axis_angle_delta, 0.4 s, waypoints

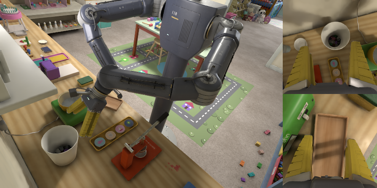R 499 -223 752, 19 -45 -87, -93 -38 0, 95. L 797 34 964, 58 -12 -81, -20 -98 0, 110. Camera 1007 461 1542, -62 -44 -65, -67 73 15

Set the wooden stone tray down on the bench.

right position: 0.0 0.0 0.0; rotation: 0.27 -0.53 -0.80 0.4; gripper: 10.8
left gripper: 10.9
